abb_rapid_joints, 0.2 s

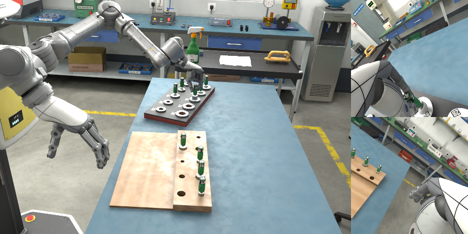R joints 51 94 -16 115 -91 87 -142, 494 -354 262, 0 0 -100, 100 0 0, 104, tips 9 -10 133, 25 112 135, 7 113 135, -11 113 131. L joints 99 85 -116 105 58 -54 92, 686 511 92, 5 2 -100, -82 -58 -5, 3, tips 16 -37 134, 17 -65 135, 7 -48 68, -11 -47 60. Torso joints 590. Base. Camera 795 -954 694, -12 88 -46, 99 15 3
T_ROB_R: MoveAbsJ [51.0,93.7,-15.5,115.0,-91.0,86.8,-141.5], vmax, fine, tool0;
T_ROB_R: g_MoveTo 103.7;
T_ROB_R: Set_thumb [8.8,-10.0,133.1];
T_ROB_R: Set_index [24.9,112.3,134.9];
T_ROB_R: Set_middle [6.5,112.7,135.3];
T_ROB_R: Set_ring [-11.4,113.1,131.3];
T_ROB_L: MoveAbsJ [98.6,84.8,-115.5,105.0,57.5,-53.9,91.9], vmax, fine, tool0;
T_ROB_L: g_MoveTo 3.2;
T_ROB_L: Set_thumb [16.4,-37.4,134.2];
T_ROB_L: Set_index [17.4,-65.3,135.2];
T_ROB_L: Set_middle [7.3,-48.3,67.7];
T_ROB_L: Set_ring [-10.6,-46.9,60.3];
Set_torso [590.5];
Set_base [0.0,0.0,0.0];

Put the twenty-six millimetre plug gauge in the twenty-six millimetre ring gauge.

T_ROB_R: MoveAbsJ [51.1,93.6,-15.6,114.9,-91.0,86.9,-141.5], vmax, fine, tool0;
T_ROB_L: MoveAbsJ [97.8,84.5,-115.6,104.8,56.9,-53.4,92.5], vmax, fine, tool0;
T_ROB_L: g_MoveTo 0.0;
T_ROB_L: Set_thumb [19.3,-57.2,127.3];
T_ROB_L: Set_index [19.8,-46.9,128.2];
T_ROB_L: Set_middle [7.3,-47.8,68.1];
T_ROB_L: Set_ring [-10.6,-46.4,60.4];
Set_base [0.0,0.1,0.0];
